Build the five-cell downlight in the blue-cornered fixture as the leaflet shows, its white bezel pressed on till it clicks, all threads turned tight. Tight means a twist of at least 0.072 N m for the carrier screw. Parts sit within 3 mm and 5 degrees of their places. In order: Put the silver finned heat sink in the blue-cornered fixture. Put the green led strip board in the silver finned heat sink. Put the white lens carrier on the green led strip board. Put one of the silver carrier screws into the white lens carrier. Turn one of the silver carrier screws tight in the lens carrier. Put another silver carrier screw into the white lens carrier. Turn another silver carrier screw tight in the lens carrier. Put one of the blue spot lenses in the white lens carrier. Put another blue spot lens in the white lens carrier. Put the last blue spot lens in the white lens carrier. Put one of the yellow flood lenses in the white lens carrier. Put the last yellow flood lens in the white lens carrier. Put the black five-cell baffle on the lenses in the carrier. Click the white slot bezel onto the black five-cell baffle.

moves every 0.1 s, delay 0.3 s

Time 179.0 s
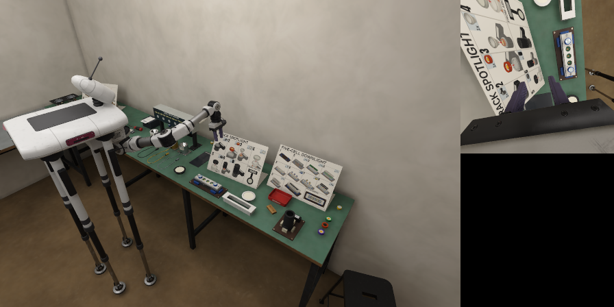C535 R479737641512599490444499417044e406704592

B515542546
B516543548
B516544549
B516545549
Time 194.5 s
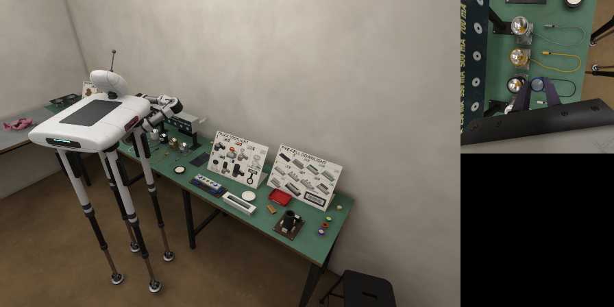C535 R356753708534594492468503405027e414691662

B481454494
B481453494
B481453495
B481453494
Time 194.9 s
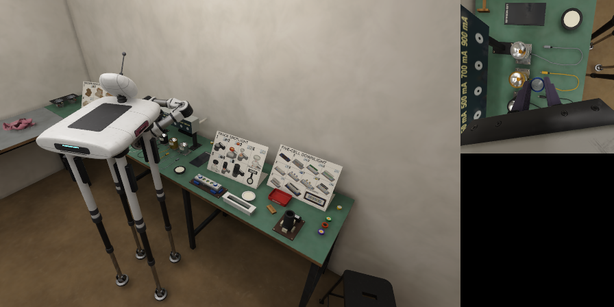C535 R375753694534594491467503406027e433691648

B481453494
B480453494
B480453494
B480453494
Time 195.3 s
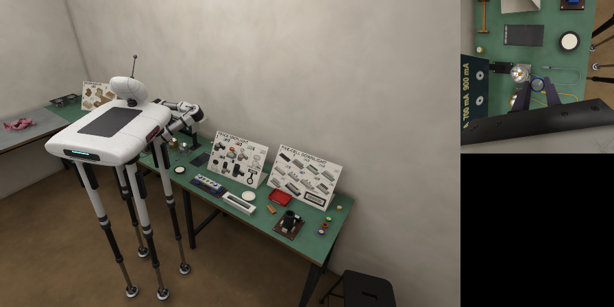C535 R396753681534594491465503406027e452691633

B481453494
B481453494
B481453494
B480453494
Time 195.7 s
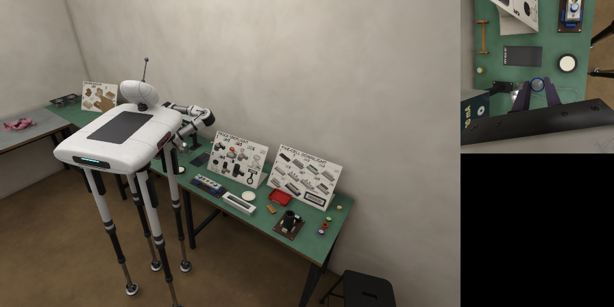C535 R415753666534594490463503407027e471691617

B480453494
B481453494
B481454494
B481454494
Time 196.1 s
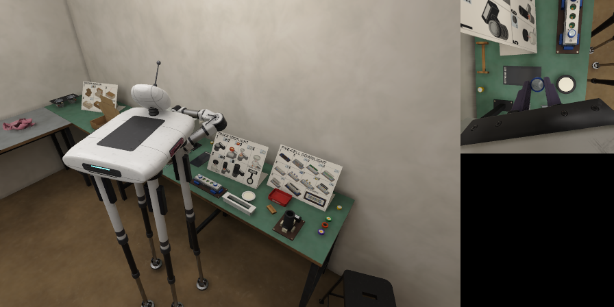C535 R435753652534594489462503408027e490691602

B481454494
B482455494
B482455494
B482456494
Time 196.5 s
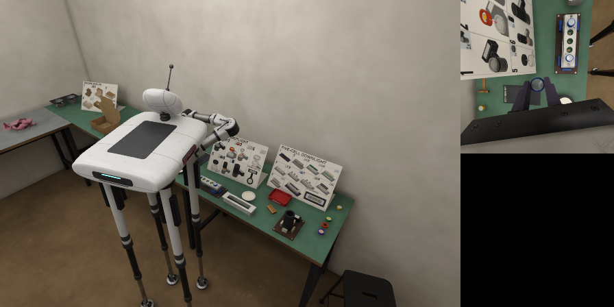C535 R454753637534594489460503408027e508691586

B482456495
B482457495
B482458495
B483459494
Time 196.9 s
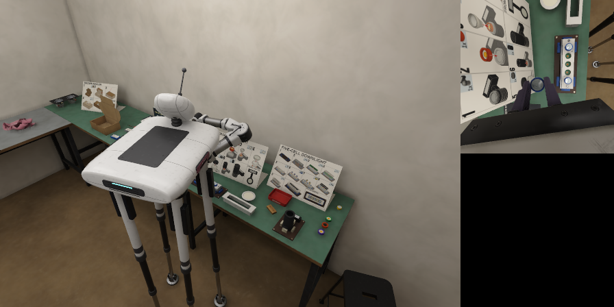C535 R472753622533594488458503409027e525691571

B483459494
B483459495
B484460495
B484461495
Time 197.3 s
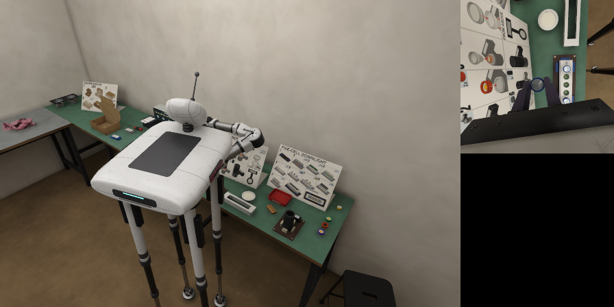C535 R489753608533594488457503410027e541691556

B485463495
B485464496
B485464496
B485465496
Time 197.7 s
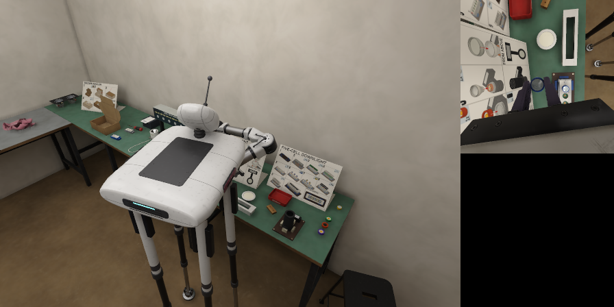C535 R505753595533594487456503410027e556691542

B486466495
B487467495
B487468496
B487469496
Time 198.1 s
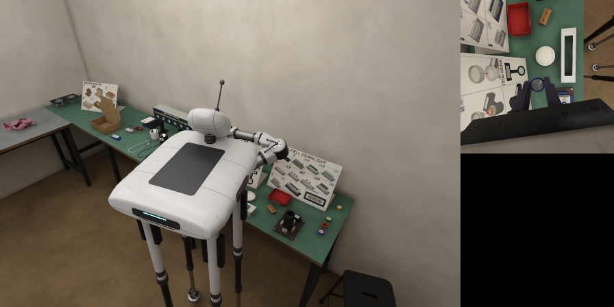C535 R518753583533594487454503411027e568691529

B488471496
B489472497
B489473497
B489474497
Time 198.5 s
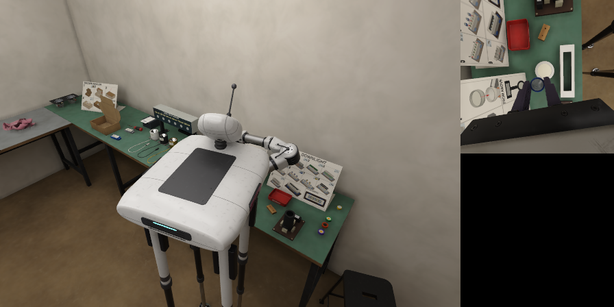C535 R531753571533594486453503412027e580691518

B490475496
B491477497
B491478497
B491479498
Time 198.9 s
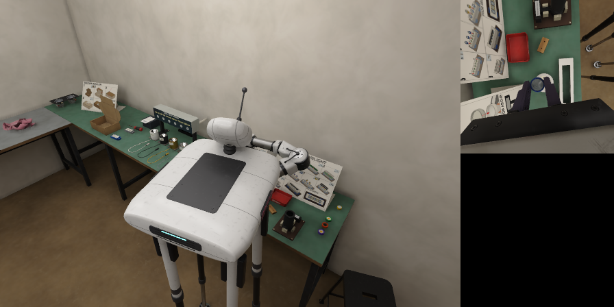C535 R541753562532594486452503412027e589691508

B492481498
B493482498
B493484497
B494485498
